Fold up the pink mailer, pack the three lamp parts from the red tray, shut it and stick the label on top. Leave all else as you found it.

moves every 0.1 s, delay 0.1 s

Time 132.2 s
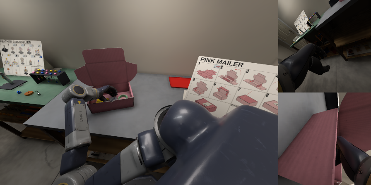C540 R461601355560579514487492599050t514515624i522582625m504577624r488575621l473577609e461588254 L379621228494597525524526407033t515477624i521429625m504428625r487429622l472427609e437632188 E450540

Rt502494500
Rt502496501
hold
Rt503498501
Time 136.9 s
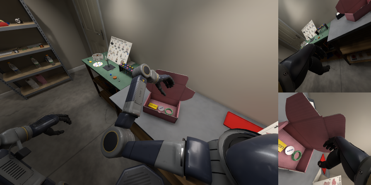C547 R560599350554578469559492581057t515510625i522583625m504582625r487583621l473585609e491586276 L413618314513597523454526415033t515477624i521429625m504428625r487429622l472427609e429630245 E493546

hold
hold
hold
hold
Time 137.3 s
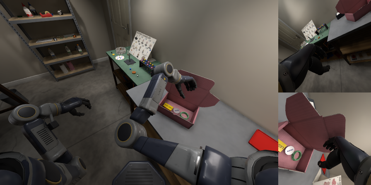C547 R574599342549578463568492573057t515510625i522583625m504582625r487583621l473585609e496585278 L423618324515597521444526421033t515477624i521429625m504428625r487429622l472427609e431630253 E500547

hold
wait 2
B501501496
B502504487
B504508476
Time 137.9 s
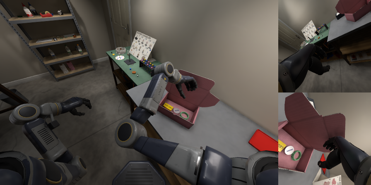C547 R574599342549578463568492573057t515510625i522583625m504582625r487583621l473585609e496585278 L423618324515597521444526421033t515477624i521429625m504428625r487429622l472427609e431630253 E500547

B507511465
B509513455
B511516446
B512519438
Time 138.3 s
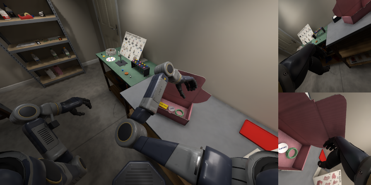C547 R574599343550578462568492573057t515510625i522583625m504582625r487583621l473585609e496585277 L423618324515597521444526421033t515477624i521429625m504428625r487429622l472427609e431630251 E500547

B513520432
B514521428
B515522425
B515522424
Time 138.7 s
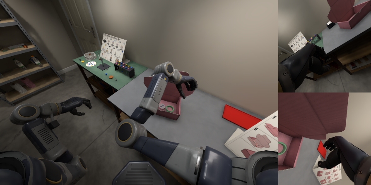C547 R574599342549578463568492573057t515510625i522583625m504582625r487583621l473585609e496585278 L423618324515597521444526421033t515477624i521429625m504428625r487429622l472427609e431630254 E500547

B515522425
B515521427
B514520431
B512518438
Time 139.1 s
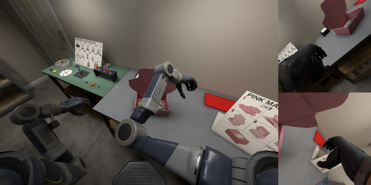C547 R574599342549578462568492573057t515510625i522583625m504582625r487583621l473585609e496585277 L423618324515597521444526421033t515477624i521429625m504428625r487429622l472427609e432630251 E500547

B510516445
B509514454
B507511463
B505508474
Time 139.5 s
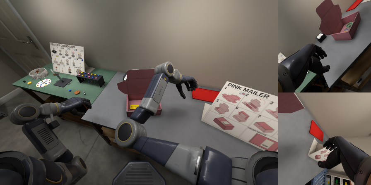C547 R574599342549578463568492573057t515510625i522583625m504582625r487583621l473585609e496585277 L423618324515597521444526421033t515477624i521429625m504428625r487429622l472427609e431630253 E500547

B503505485
hold
hold
hold
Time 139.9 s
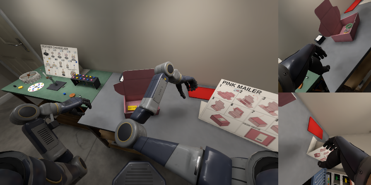C547 R574599342549578463568492573057t515510625i522583625m504582625r487583621l473585609e496585277 L423618324515597521444526421033t515477624i521429625m504428625r487429622l472427609e431630253 E500547

hold
hold
hold
R501499499501500500500
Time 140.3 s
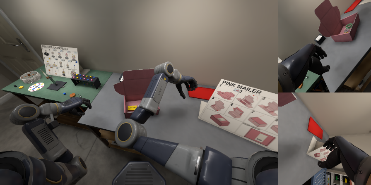C547 R574599342549578462568492573057t515510625i522583625m504582625r487583621l473585609e496585278 L423618324515597521444526421033t515477624i521429625m504428625r487429622l472427609e431630253 E500547

R501497500503501501500
R501495502506503502500e503501504
R501492505509504502500e505504505
R501490507512505503500e507506506
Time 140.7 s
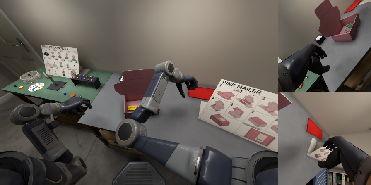C547 R574597343547582466570489571057t515510625i522583625m504582625r487583621l473585609e497586278 L423618324515597521444526421033t515477624i521429625m504428625r487429622l472427609e431630253 E500547

R500486509516507504500e508506507
R499483510519508505500e509507508
R498481512521508505500e511508509
R496478514523508506500e513509510
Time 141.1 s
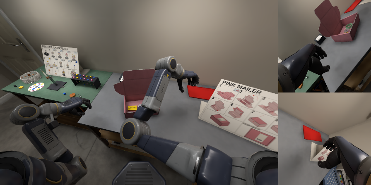C547 R572590350538592487579475556057t515510625i522583625m504582625r487583621l473585609e501589282 L423618324515597521444526421033t515477624i521429625m504428625r487429622l472427609e431630253 E500547

R494476515525508508500e514509511
R491474515526507509500e516510511
R487472516526506509500e517510511
R484469516526504509500e519509512
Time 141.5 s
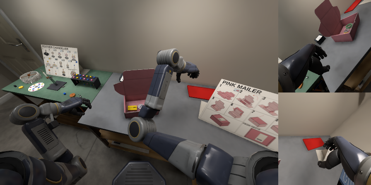C547 R567579359527594521588467535057t515510625i522583625m504582625r488583621l473585609e508594286 L423618324515597521444526421033t515477624i521429625m504428625r487429622l472427609e431630253 E500547

R481465516526501509500e519507513
R477461515525497508500e519504513
R473458513522493507500e520502514
R470457511520490505500e522500516
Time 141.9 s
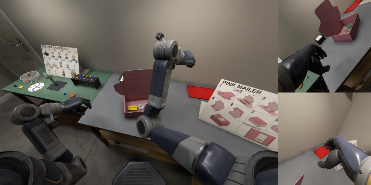C547 R556561367514582555591467526057t515510625i522583625m504582625r488583621l473585609e517596292 L423618324515597521444526421033t515477624i521429625m504428625r487429622l472427609e431630253 E500547

R470456508519487503500e524499517
R469456506517484500500e528497519
R468459503514481496500e532496519
R467465499511480492500e534495518
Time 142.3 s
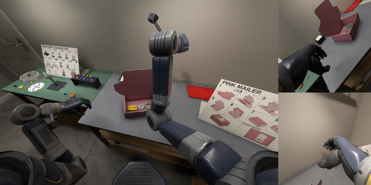C547 R543544371501567574585461535057t515510625i522583625m504582625r488583621l473585609e525595298 L423618324515597521444526421033t515477624i521429625m504428625r487429622l472427609e431630253 E500547

R465473495509479489500e536494516
R463482493506478488500e536494514
R462493491503479486500e536494511
R463504489500480485500e536494509
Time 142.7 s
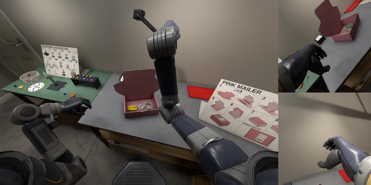C547 R523534369486560579558441556057t515510625i522583625m504582625r488583621l473585609e544592307 L423618324515597521444526421033t515477624i521429625m504428625r487429622l472427609e431630253 E500547

R466514488498481484500e535494506
R470522488496483484500e533495504
R475529488494485484500e532494503
R481534487492486485500e530494501
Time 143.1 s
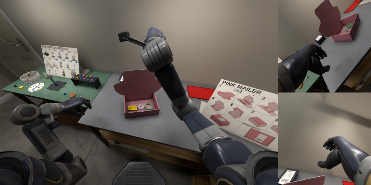C547 R509545364483569570527435571057t515510625i522583625m504582625r488583621l473585609e559589309 L423618324515597521444526421033t515477624i521429625m504428625r487429622l472427609e431630253 E500547

R486536487491488486500e528495500
R490537487491489487500e525494499
R494535488491491489500e522496498
R497532489491493490500e518496498
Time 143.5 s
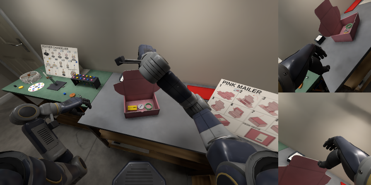C547 R504560359487580559504441581057t515510625i522583625m504582625r488583621l473585609e568587308 L423618324515597521444526421033t515477624i521429625m504428625r487429622l472427609e431630253 E500547

R499528489492494492500e515496498
R501523490493496494500e513497498
R502517493495497495500e509498498
R502511495497498496500e506499499
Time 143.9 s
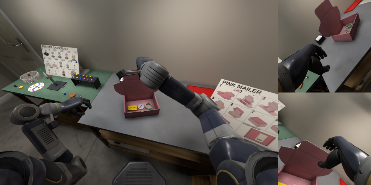C547 R504573355493587548490452587057t515510625i522583625m504582625r488583621l473585609e576585307 L423618324515597521444526421033t515477624i521429625m504428625r487429622l472427609e431630253 E500547

R501505497
hold
R501499499
hold
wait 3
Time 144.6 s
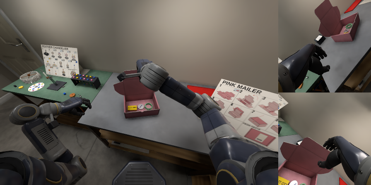C547 R504574354494588547489453587057t515510625i522583625m504582625r488583621l473585609e576585307 L423618324515597521444526421033t515477624i521429625m504428625r487429622l472427609e431630253 E500547

R501499498
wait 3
Le496499496
Le491498491
Le488498488
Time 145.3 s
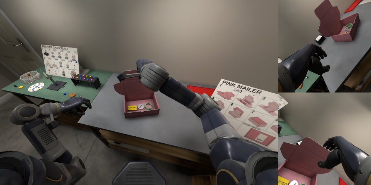C547 R504574354494588547489453587057t515510625i522583625m504582625r488583621l473585609e576585307 L423618324515597521444526421033t515477624i521429625m504428625r487429622l472427609e430630252 E500547

Le487497488
Le487497488
Le486496488
L501499499e485495487
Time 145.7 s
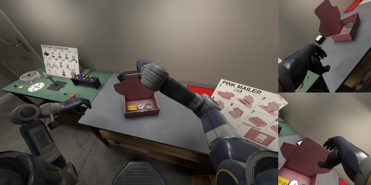C547 R504575354494588547489453587057t515510625i522583625m504582625r488583621l473585609e576585307 L423618324515597521444526421033t515477624i521429625m504428625r487429622l472427609e423628246 E500547

Le485494487
Le484493486
Le483492486
hold
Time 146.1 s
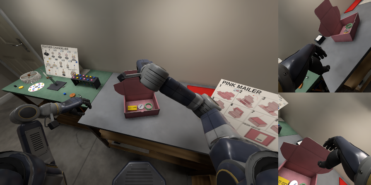C547 R504575354494588547489453587057t515510625i522583625m504582625r488583621l473585609e576585307 L423618324515597521444526421033t515477624i521429625m504428625r487429622l472427609e416625239 E500547

hold
hold
Re496506499
Re485520495
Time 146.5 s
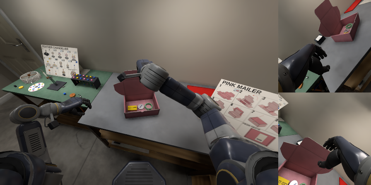C547 R504575354494588547489453587057t515510625i522583625m504582625r488583621l473585609e576585307 L423618324515597521444526421033t515477624i521429625m504428625r487429622l472427609e416625239 E500547

R501499499e476530492
Re473531490
R501500499500500500500e472528488
Re471525487
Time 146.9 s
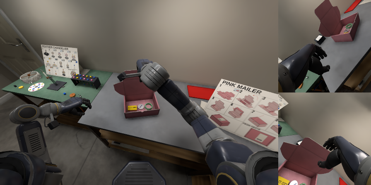C547 R504574354494588547489453588057t515510625i522583625m504582625r488583621l473585609e564599303 L423618324515597521444526421033t515477624i521429625m504428625r487429622l472427609e416625239 E500547

Re471522487
Re471520486
R501500499e472516486
Re482510490
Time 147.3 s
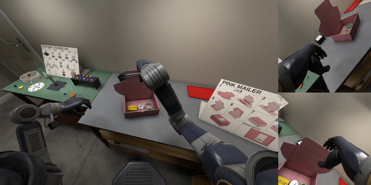C547 R504575354494588546489453588057t515510625i522583625m504582625r488583621l473585609e551607297 L423618324515597521444526421033t515477624i521429625m504428625r487429622l472427609e416625239 E500547

hold
hold
Rt500501500i499499500m500499500r500499500l500499500
R501499499499500500500t500509500i499491500m500491500r500491500l500491500
R501499500t500503500i500498500m500499500r500494500l500494500
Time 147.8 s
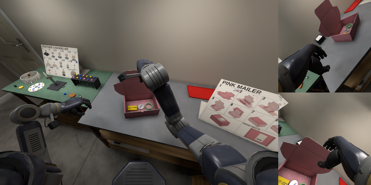C547 R504575354494588546489453588056t515511625i521583625m504582625r488582621l473585609e549608296 L423618324515597521444526421033t515477624i521429625m504428625r487429622l472427609e416625239 E500547

R501499501499500500500t501512498i500494499m500497499r500495500l500495500
R501499502499500500500t500504500i500495500m500495500r500496500l500496500
R501498503499500500500i500495500m500495500r500495500l500495500
R501498504499500500500t499502500i500496500m500496500 L503500500501501501500
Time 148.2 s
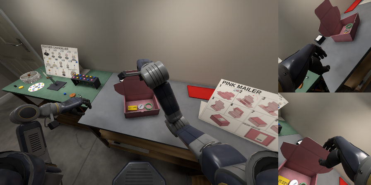C547 R504575355494589545489455588041t516521624i521576625m504577625r488576621l473577609e549607297 L423618324515597521444526421033t515477624i521429625m504428625r487429622l472427609e416625239 E500547

R500498505499500500500t500507499i500497499 L514501504504505504500e501501500
R500497506499500500500t501517496i500492498m500496499 L527502509507509508500
R500497507499500500500t500502500i500499500m500499500 L532503512509510510500
R500497508499500500500t501507499i500495500m500496500 L533503512509511510500
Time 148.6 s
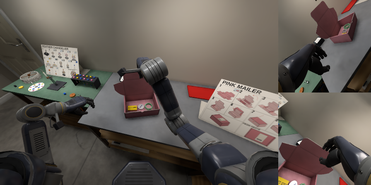C547 R504573358494590543488457589024t516530622i521569624m504571625r488572621l473574609e549605299 L431619327509596527435526429033t514477624i521429625m504428625r487429622l472427609e418626240 E500547

R500497508499500500500t499491502i500503501m500500501 L533503512509511510500
R500497508499500500500i500502501 L532504512509511510500
R500497507499500500500 L531504511509511510500
R500497506499500500500 L531504511509511510500
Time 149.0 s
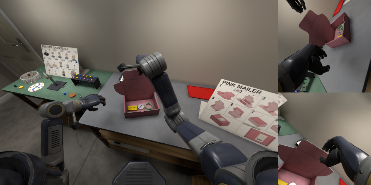C547 R504573361495591541488458590030t515525624i521570625m504571625r488572621l473574609e548603300 L443621333501593537422524443033t514477624i521429625m504428625r487429622l472427609e420627242 E500547

R500498505499500500500 L532504511509511510500e498499508
R500498505499500500500 L532504511509511510500e496497509
R500497505499500500500 L531503511509510510500
R500498505499500500500 L531504512509511509500
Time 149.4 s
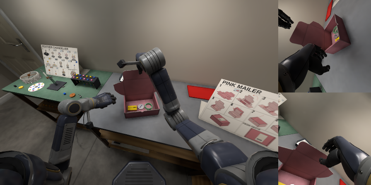C547 R503572365495592539488460591033t515523624i521571626m504571626r488572621l473574609e547600302 L458623339494586551409516462033t514477624i521429625m504428625r487429622l472427609e420627247 E500547

R500498505499500500500 L531504512509511509500
R500498505499500500500 L531504512509511510500
R500498505499500500500 L531504511509511510500
R500498504499500500500 L528504510508510509500
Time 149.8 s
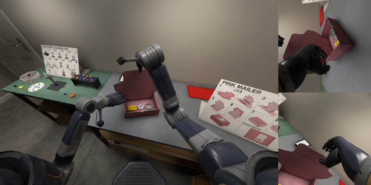C547 R503571367495593537488462592033t515523624i521571626m504571626r488572621l473574609e547598303 L472625346491577564402505480033t514477624i521429625m504428625r487429622l472427609e418625255 E500547

R501498502 L517502506505506505500
L506500501
hold
R500499498
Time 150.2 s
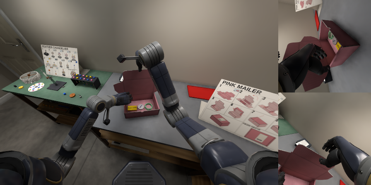C547 R503571368495593537488463592033t515523624i521571626m504571626r488572621l473574609e546598303 L478625348491572569401500487033t515477624i521429625m504428625r487429622l472427609e418624257 E500547

hold
hold
R500504499t501503500i500498500m500499500r500498500l499498500 L499520504t501497500i500501500r500501500l500501500
R500509500t501508499i500495499m500497499r500497500l499497500 L498539507t501492499i500504500m500502500r500503500l500503500
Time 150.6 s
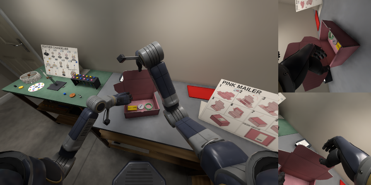C547 R503571368495593537488463592033t515523624i521571626m504571626r488572621l473574609e546598303 L478626349491572569401500487033t515477624i521429625m504428625r487429622l472427609e418624257 E500547

R500511500t501503500i500498500m500498500 L498537506t501498500i500501500m500501500e509507485
R501511500t501510498i500494499m500496499r500497500l500496500 L499527504t501491498i500505499m500503500r500504500l501504500e505504491
R500510500t500499500i500500501m501500500 L500521502t500500501i500503500m500503500e504503494
R500510500500499500500t500507498i500496499m500498499r500496500l500496500 L500517502t500498500m500501500r500503500l500503500
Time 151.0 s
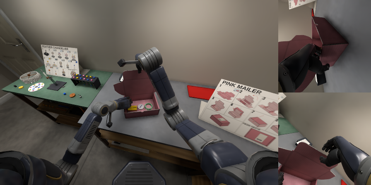C547 R502576369495593537488463592021t516530623i521566625m504568625r488568621l472570609e547601301 L477642351491572569401500487023t516470623i521433625m504431625r487433622l472430609e422627251 E500547

R500510500t499498501i500499500m500498500r500498500 L500516501t500491498i500506499m500503499l500502500
R500510500t500503500i500496499m500499500r500498500 L500515501t499500500i500501500m501500500
R500506499t501512497i500492498m500497499 L500511500500500501500t500492498i500504499m500503500
Rt500499500i500501500m500500501 Lt502485495i501507498m500504499r500503500l500504500
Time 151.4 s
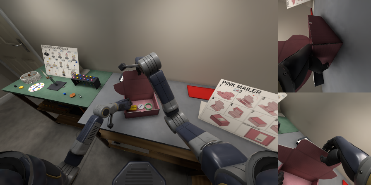C547 R502581370495593537487463592014t516534623i521562624m504566624r488565621l472567609e548605300 L477646353492571570401501487017t515468623i520438624m504433625r487435622l473433609e424628249 E500547

Rt500506499i500497500m500497500 Lt502482493i501507498m500505498
Rt500507498i500496499m500496499r500495500l500495500 Lt501487496i501504499m500503499r500504500l500504500
Rt502517494i500490497m500494498 Lt502482493i500505499m500503499
Rt499496503i500499502m500497501l500495500 Lt503480492i500506498m500503499
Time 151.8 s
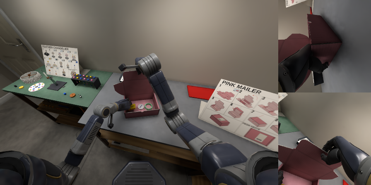C547 R502581370495593537487463592004t516541621i521558624m504562624r488562621l472564609e548605299 L476647353490571569401501486008t515464622i520443623m504437623r487438622l472437609e424628249 E500547

Rt499488504i500506502m500498502r500496500l500494500 Lt503479491i501507498m500504499r500502500l500501500
Rm500498501r500496500 Li501508498l500501500
Rm500495500r500496500l500494500 Lt504479491m500502500l500502500
Rm500495500r500495500l500495500 L502508499i500509497m500502500r500502500
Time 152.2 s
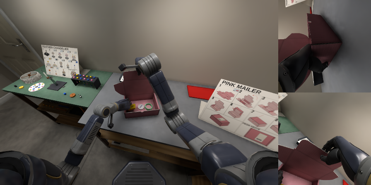C547 R502581370495593537487463592014t515531625i521563625m504558625r488557621l472557609e548604300 L476647353490572569401500486005t515462622i520444623m504441623r487441622l472439609e424628250 E500547

Rm500495500r500495500l500498500
Rm500495500r500495500l501501500
Rt501508498i500496499m500499499r500501500
Rt501511498i500495499m500499499r500501500l500501500 Lt504478491r501503499
